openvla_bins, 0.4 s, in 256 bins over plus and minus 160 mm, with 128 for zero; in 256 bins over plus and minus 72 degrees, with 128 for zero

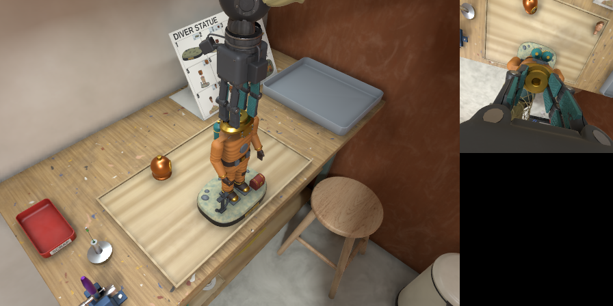R 18 -88 655, -3 69 72, 70 -50 51, 41. Base. Camera 725, 3 -69 -73

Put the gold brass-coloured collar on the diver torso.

128 133 134 128 128 128 3 128 128 128
